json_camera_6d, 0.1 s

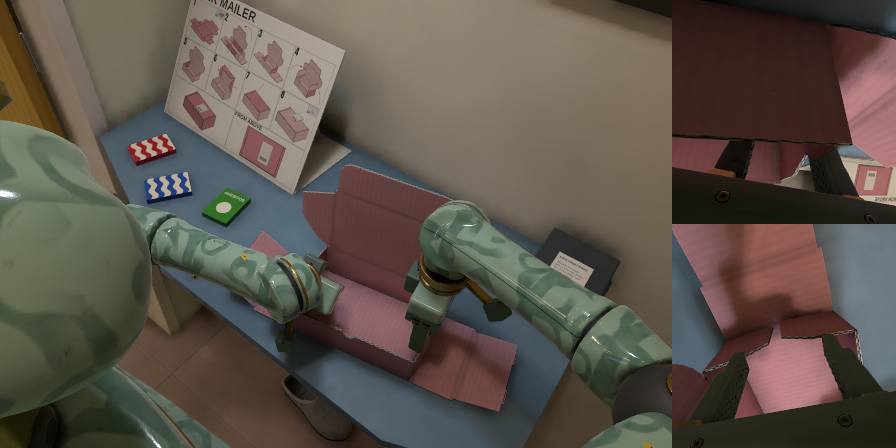R 138 152 794, -4 67 74, -50 63 -59, 68. L -35 98 888, 14 7 99, -89 -44 16, 43. Base. Camera 761, 3 -67 -74
{"right": {"position": [0.138, 0.152, 0.794], "rotation": [0.867, 0.394, -0.305, -0.497, 0.633, -0.594], "gripper": 0.068}, "left": {"position": [-0.035, 0.098, 0.888], "rotation": [-0.442, 0.897, -0.002, -0.886, -0.436, 0.156], "gripper": 0.043}, "base": [0.000, 0.000, 0.000]}

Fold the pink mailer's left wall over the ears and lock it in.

{"right": {"position": [0.138, 0.166, 0.803], "rotation": [0.867, 0.395, -0.305, -0.497, 0.638, -0.588], "gripper": 0.069}, "left": {"position": [-0.046, 0.072, 0.855], "rotation": [-0.442, 0.896, -0.043, -0.887, -0.429, 0.168], "gripper": 0.037}, "base": [0.000, 0.000, 0.000]}
